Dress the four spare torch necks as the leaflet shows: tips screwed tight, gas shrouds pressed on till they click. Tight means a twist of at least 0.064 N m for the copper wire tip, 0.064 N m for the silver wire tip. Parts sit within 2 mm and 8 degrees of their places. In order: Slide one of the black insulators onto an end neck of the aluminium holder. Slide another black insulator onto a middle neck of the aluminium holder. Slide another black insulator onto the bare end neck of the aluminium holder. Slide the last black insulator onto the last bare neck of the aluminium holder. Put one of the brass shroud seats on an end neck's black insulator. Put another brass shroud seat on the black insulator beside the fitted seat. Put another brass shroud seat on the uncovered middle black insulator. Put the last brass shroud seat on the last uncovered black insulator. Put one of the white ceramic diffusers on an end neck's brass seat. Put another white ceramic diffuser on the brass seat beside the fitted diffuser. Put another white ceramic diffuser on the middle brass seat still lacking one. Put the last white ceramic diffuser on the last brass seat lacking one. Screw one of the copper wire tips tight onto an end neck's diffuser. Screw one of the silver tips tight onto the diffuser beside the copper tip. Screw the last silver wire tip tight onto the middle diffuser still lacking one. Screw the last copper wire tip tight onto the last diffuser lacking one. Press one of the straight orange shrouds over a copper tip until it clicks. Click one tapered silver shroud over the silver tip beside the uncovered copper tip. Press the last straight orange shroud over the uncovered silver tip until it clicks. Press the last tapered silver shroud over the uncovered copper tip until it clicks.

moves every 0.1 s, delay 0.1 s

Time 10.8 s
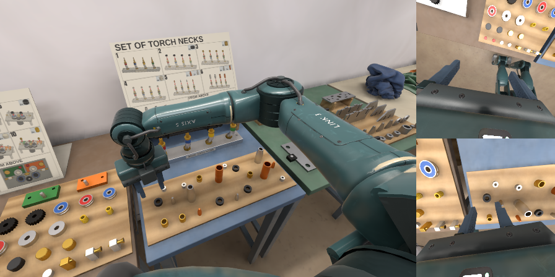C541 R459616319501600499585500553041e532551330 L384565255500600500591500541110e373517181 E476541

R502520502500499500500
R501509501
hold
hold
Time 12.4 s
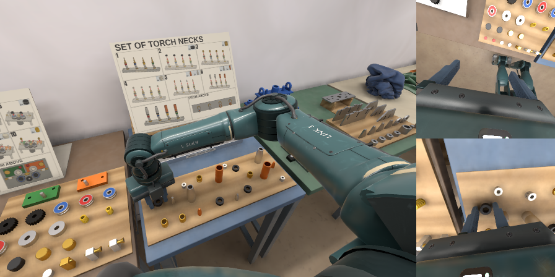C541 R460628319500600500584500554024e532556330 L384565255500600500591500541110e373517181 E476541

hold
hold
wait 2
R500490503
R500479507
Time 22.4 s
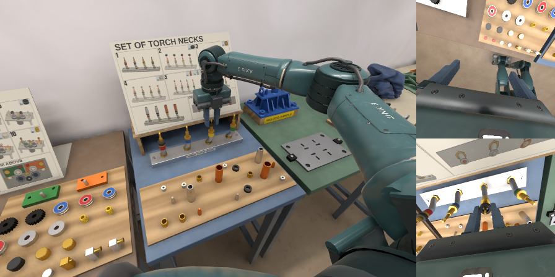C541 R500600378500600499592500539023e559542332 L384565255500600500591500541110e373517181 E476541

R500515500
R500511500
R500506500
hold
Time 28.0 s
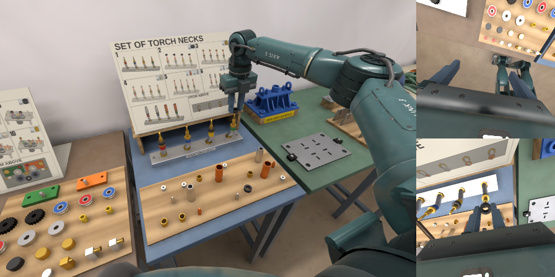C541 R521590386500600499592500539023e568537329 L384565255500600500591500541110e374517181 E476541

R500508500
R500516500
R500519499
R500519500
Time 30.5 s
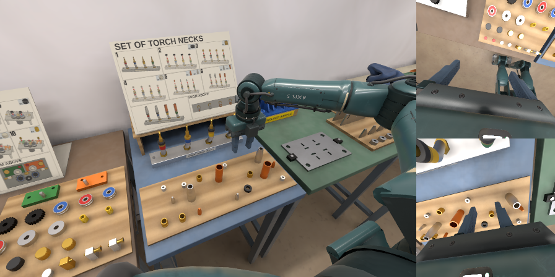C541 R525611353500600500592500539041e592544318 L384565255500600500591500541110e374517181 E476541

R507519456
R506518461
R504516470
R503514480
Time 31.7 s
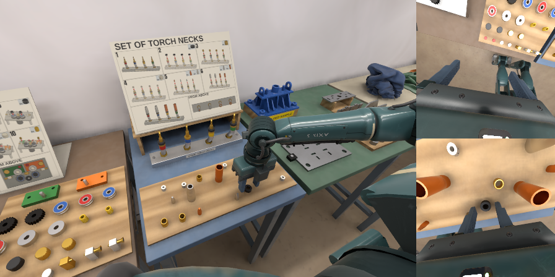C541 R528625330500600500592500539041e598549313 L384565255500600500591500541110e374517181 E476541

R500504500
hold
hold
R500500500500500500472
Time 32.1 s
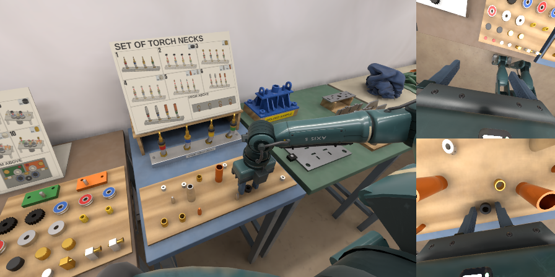C541 R528627330500600500592500539041e598549313 L384565255500600500591500541110e374517181 E476541

hold
R500501500
hold
hold
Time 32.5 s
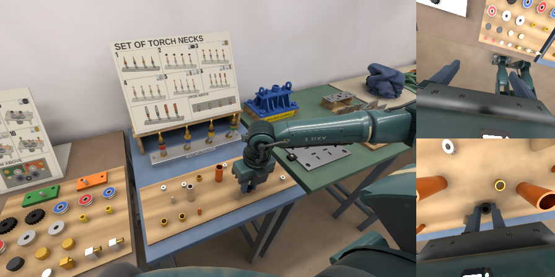C541 R528627330500600500592500539023e598549313 L384565255500600500591500541110e374517181 E476541

hold
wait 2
R498489502
R493477505
R484468512
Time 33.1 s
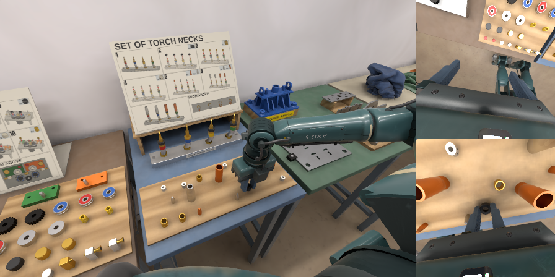C541 R527622331500600500592500539022e597548313 L384565255500600500591500541110e374517181 E476541

R476464518
R470465523e474488520
R467469525
R465473528
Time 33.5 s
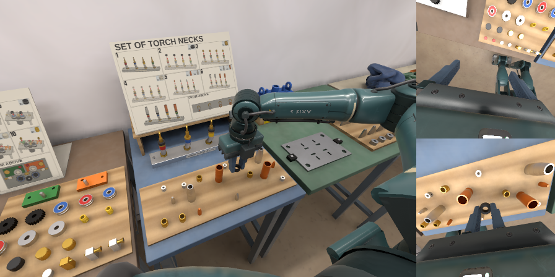C541 R515608341500600500592500539022e587544322 L384565255499600500591500541110e373517181 E476541

R464476529
R463478529500500500500
R462479529
R462480530
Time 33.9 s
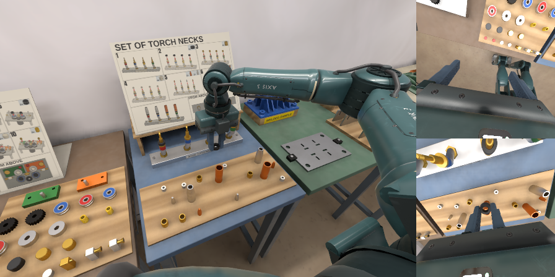C541 R499598354500600499592500539022e569541329 L384565255499600500591500541110e373517181 E476541

R462482530
R465486528
R469489524
R477493518
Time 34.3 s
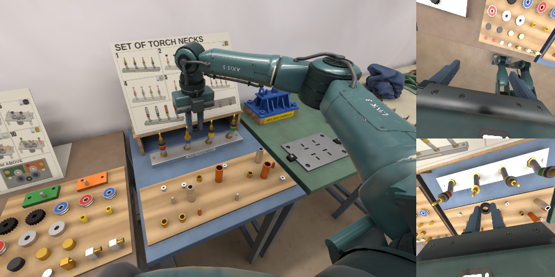C541 R484592366500600498592500539022e550538332 L384565255499600500591500541110e374517181 E476541

R484497513
R493500507
hold
hold
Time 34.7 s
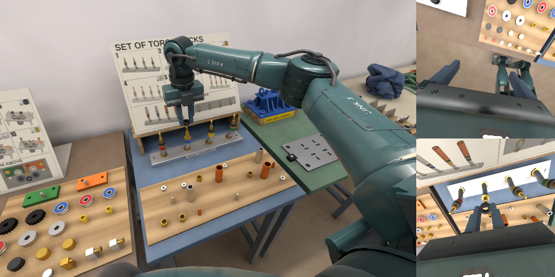C541 R479591369500600499592500539022e544538332 L384565255500600500591500541110e373517181 E476541

hold
R500508500
R500516499
R500519499
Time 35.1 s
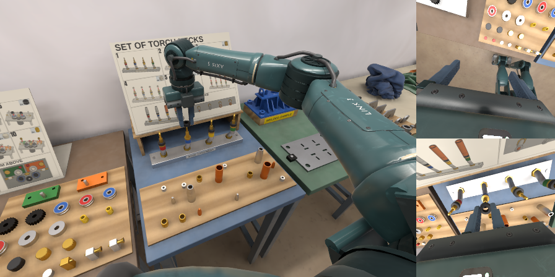C541 R479594369500600499592500539022e544540332 L384565255500600500591500541110e373517181 E476541

R500519500
R500519500
R500517500
R500514500
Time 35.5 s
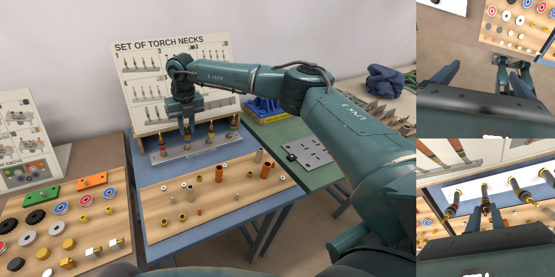C541 R479601369500600499592500539022e544543332 L384565255500600500591500541110e373517181 E476541

R500511500
R500506500
hold
R500501500
hold
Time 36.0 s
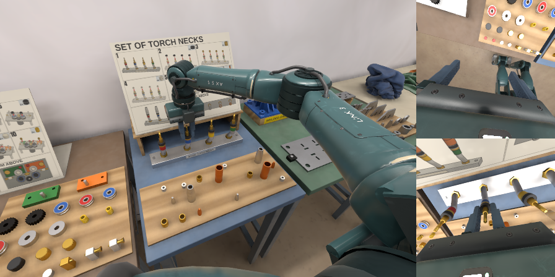C541 R479605369500600499592500539022e544545332 L384565255500600500591500541110e373517181 E476541

R500501500500500500514
R500501500500500500513
R500500500
hold
R500498499
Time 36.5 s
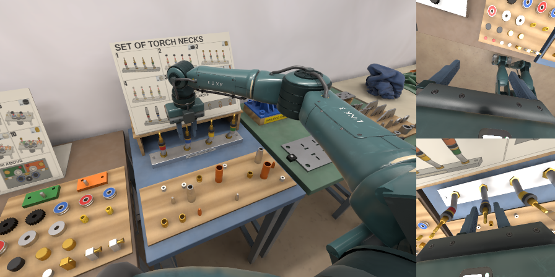C541 R479605369500600499592500539035e544545332 L384565255500600500591500541110e373517181 E476541

R500493493
R500487484
R500489469e516491500
R500495455
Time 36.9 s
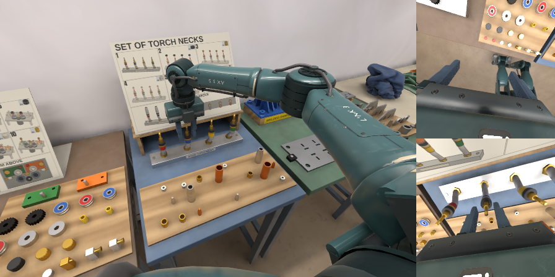C541 R479601364500600500592500539035e548542332 L384565255500600500591500541110e373517181 E476541

R501500450
R500502449
R500505449
R500507450
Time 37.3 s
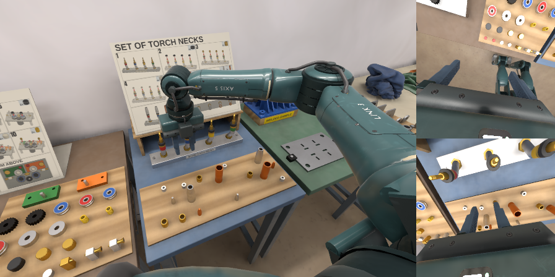C541 R479601342500600500592500539035e554542332 L384565255500600500591500541110e373517181 E476541

R500509450
R500512450
R500516452
R500521455
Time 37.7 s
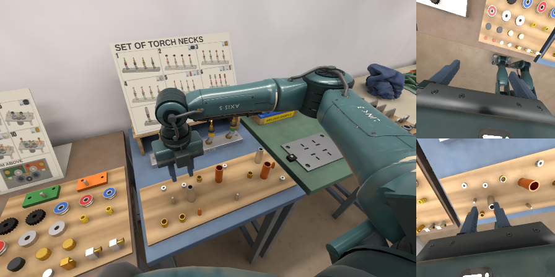C541 R479606320500600500592500539035e553545332 L384565255500600500591500541110e373517181 E476541

R500527466
R500530478
R500526489500500500500e494510499
R500519496
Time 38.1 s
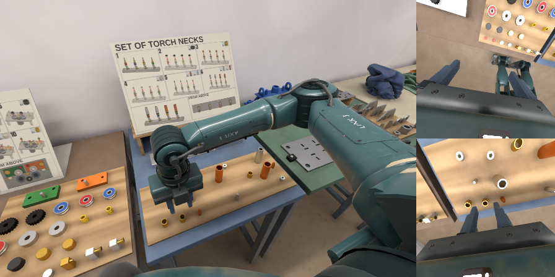C541 R480617307500600499592500539035e549552332 L384565255500600500591500541110e373517181 E476541

R500509500
hold
hold
hold
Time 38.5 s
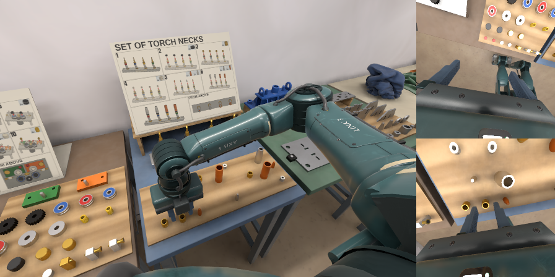C541 R479620306500600499592500539035e549552332 L384565255500600500591500541110e373517181 E476541

R500508500
R500516501
R500516501
R500510500
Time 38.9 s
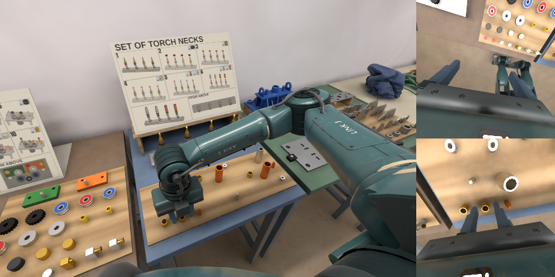C541 R479625307500600499592500539035e549555331 L384565255500600500591500541110e373517181 E476541

R500505500
hold
R500500500
R500500500500500500474
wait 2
R500501500
hold
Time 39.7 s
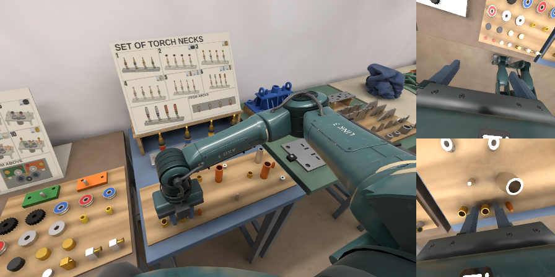C541 R479627307500600499592501539035e549556331 L384565255500600500591500541110e373517181 E476541

hold
hold
hold
hold
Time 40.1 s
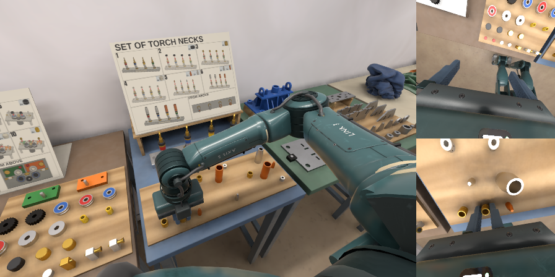C541 R479627307500600499592501539018e549556331 L384565255500600500591500541110e373517181 E476541

hold
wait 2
R497492507
R494483515
R490476524
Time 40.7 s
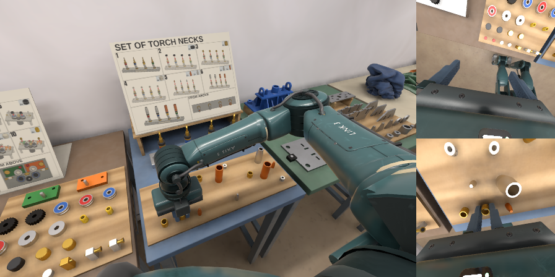C541 R478623310500600499592500539018e549554331 L384565255500600500591500541110e373517181 E476541

R487473532
R486471535
R486471536
R486472537
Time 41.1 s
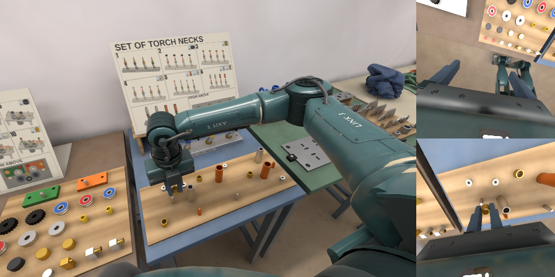C541 R472611325500600499592500539018e546547332 L384565255500600500591500541110e373517181 E476541

R486473537
R485474537
R485474537
R485475537
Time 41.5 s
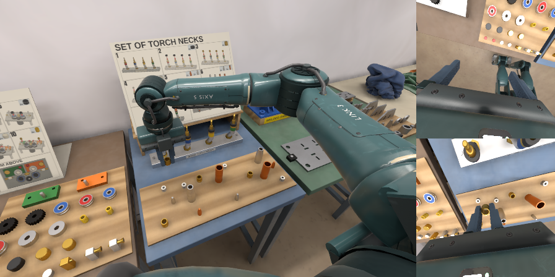C541 R466600341500600499592500539018e540542332 L384565255499600500591500541110e373517181 E476541

R486476537
R487479535
R488483532
R490492523
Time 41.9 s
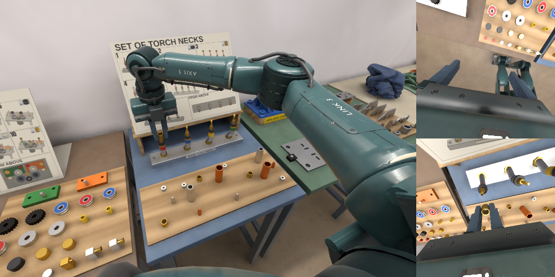C541 R460591357500600499592500539018e530537331 L384565255499600500591500541110e373517181 E476541

R493499515
R497501508
hold
hold
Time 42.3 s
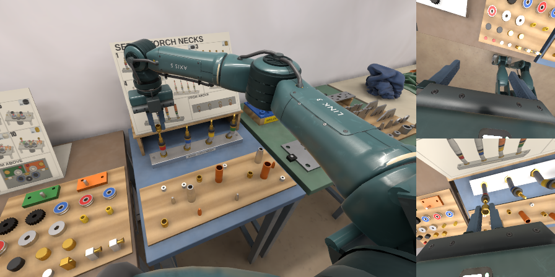C541 R458591361500600500592500539018e526537330 L384565255499600500591500541110e373517181 E476541

hold
R500508500
R500515500
R500518500
R500518500
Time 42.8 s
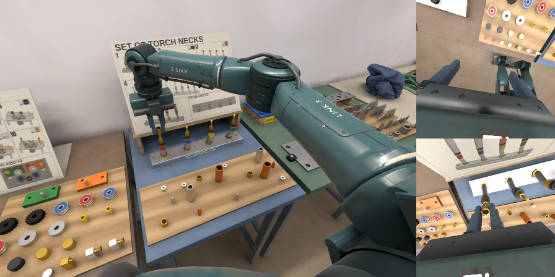C541 R458595361500600499592500539018e526540330 L384565255500600500591500541110e373517181 E476541

R500515500
R500512499
R500509499
R500508500
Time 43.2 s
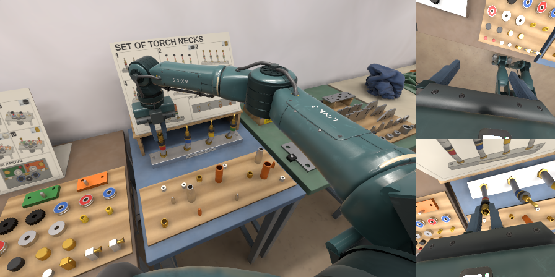C541 R458601360500600499592500539018e526543330 L384565255500600500591500541110e373517181 E476541

hold
hold
hold
R500501500500500500514
R500500500500500500512
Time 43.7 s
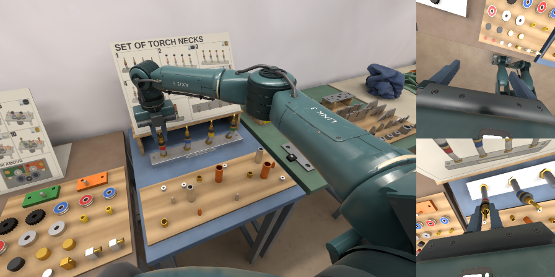C541 R458602361500600500592500539018e526543330 L384565255500600500591500541110e373517181 E476541

hold
hold
R501495497
R502486491
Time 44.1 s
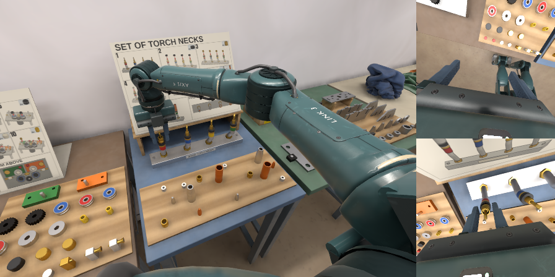C541 R459602360500600500592500539030e527543330 L384565255500600500591500541110e373517181 E476541

R503487479
R506498462
R508510452499500500505
R508517450
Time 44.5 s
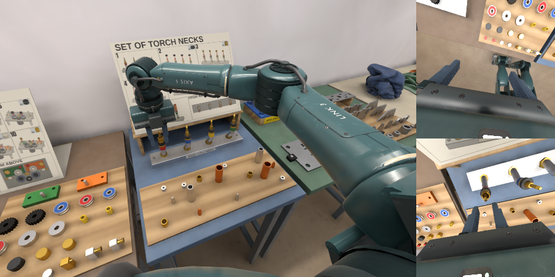C541 R461599348500600500592500539031e534542331 L384565255500600500591500541110e373517181 E476541

R508520450
R508521451
R508522451
R508523452e500509499
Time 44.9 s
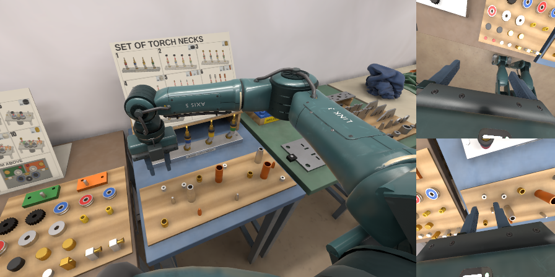C541 R464607326500600500592500539035e538547332 L384565255500600500591500541110e373517181 E476541

R507523455
R506521459
R505519468
R504515480
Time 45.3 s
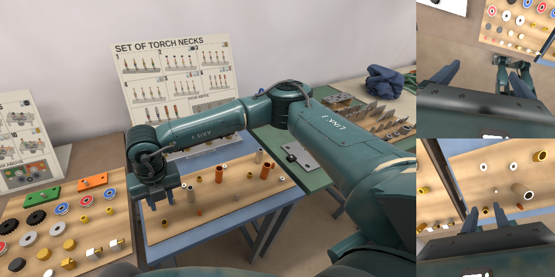C541 R467618307500600499592501539035e537552331 L384566255500600500591500541110e373518181 E476541

R502510489
hold
hold
hold
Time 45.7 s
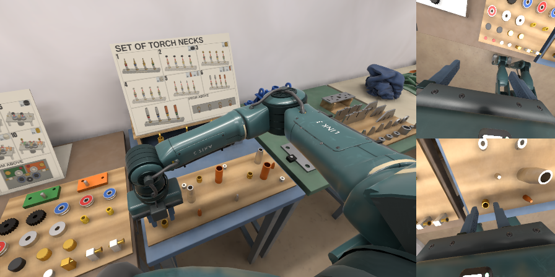C541 R468621303500600499592501539035e537554331 L384566255500600500591500541110e373518181 E476541

R500508500
R500516498
R500516498
R500511500
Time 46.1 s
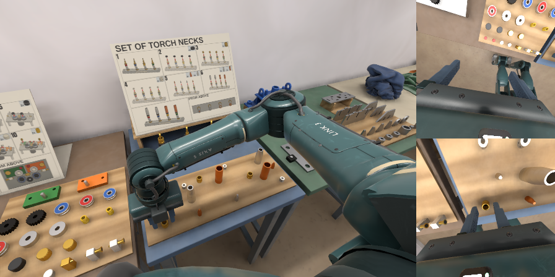C541 R468625302500600499592501539035e536556330 L384566255500600500591500541110e373518181 E476541

hold
R500502500
R500500500501500500475
R500500500
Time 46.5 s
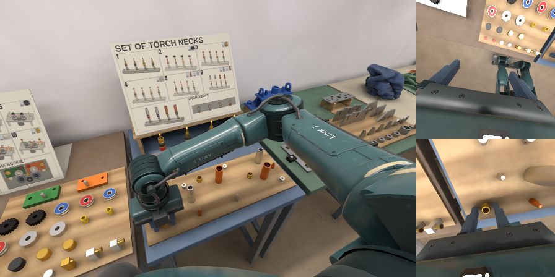C541 R468628303500600499592501539035e536557330 L384566255500600500591500541110e373518181 E476541

R500500500500500500500
hold
hold
hold
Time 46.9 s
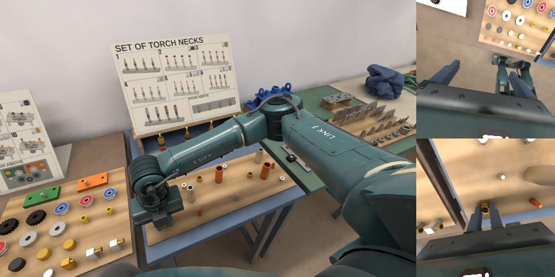C541 R468627303500600499592501539018e536557330 L384566255500600500591500541110e373518181 E476541

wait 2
R501493509
R503484520
R506476532
R507472539
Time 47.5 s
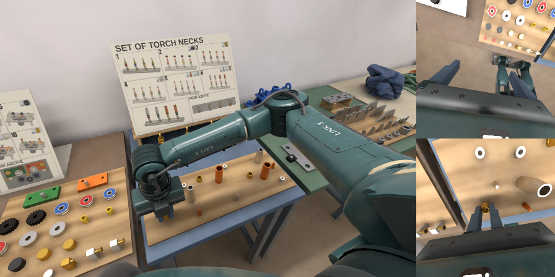C541 R469623308500600499592501539018e538555331 L384566255500600500591500541110e373518181 E476541

R508471543
R508471545
R508472545
R508473545
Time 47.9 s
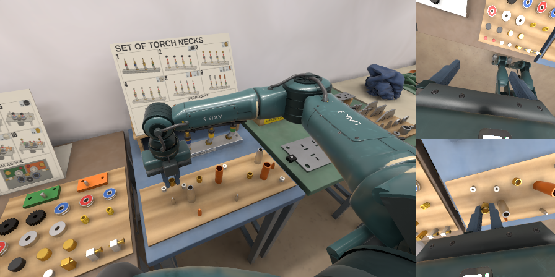C541 R473609330500600499592501539018e547546332 L384566255500600500591500541110e373518181 E476541

R508473545
R508473546
R508474546
R508476546
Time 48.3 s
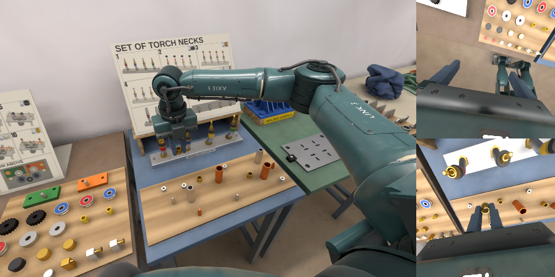C541 R476598350500600499592500539018e548540332 L384566255500600500591500541110e373518181 E476541

R507480543
R506483538
R505492528
R503499518
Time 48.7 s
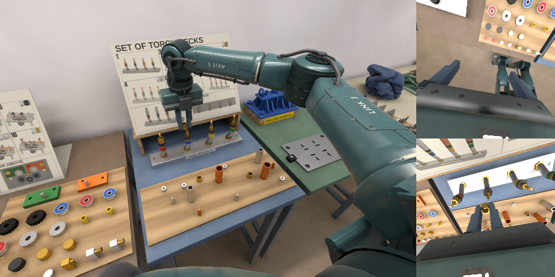C541 R479591367500600499592500539018e545537332 L384566255500600500591500541110e373518181 E476541

R502502509
hold
R500500500
hold
hold
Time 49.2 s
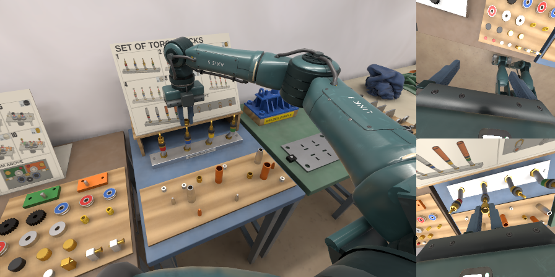C541 R479591369500600500592500539018e544538332 L384566255500600500591500541110e373518181 E476541

R500500499
R500501498
R501507499
R501514500
R500518500
